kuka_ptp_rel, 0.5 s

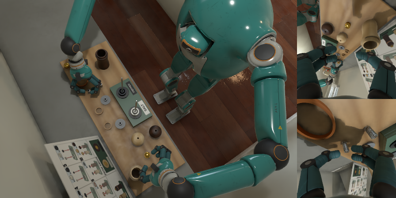R joints 97 46 -101 68 133 -45 -125, 596 -89 34, 8 50 -86, -85 49 20, 23, tips 0 -22 129, 12 18 130, -12 18 130. L joints 76 73 -56 74 -62 84 41, 538 305 164, -1 -50 -86, 92 34 -20, 43, tips 0 31 130, 12 -29 131, -12 -29 130. Torso joints 466. Base. Camera 647 326 1010, -25 -24 -94, -84 54 9

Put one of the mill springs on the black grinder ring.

R: PTP_REL {A1 -0.28, A2 -0.71, A3 -1.17, A4 -0.69, A5 1.23, A6 0.87, A7 -0.58}
R: GRIP(16.0)
R: SET_thumb({thumb_x 0.0, thumb_y 2.7, thumb_z -1.0})
R: SET_index({index_x 0.0, index_y -1.4, index_z -0.6})
R: SET_middle({middle_x 0.0, middle_y 0.3, middle_z 0.2})
L: PTP_REL {A1 -0.17, A2 -0.29, A3 -0.15, A4 -0.33, A5 -0.05, A6 -0.03, A7 -0.17}
L: GRIP(42.8)
SET_torso({t1 1.0})
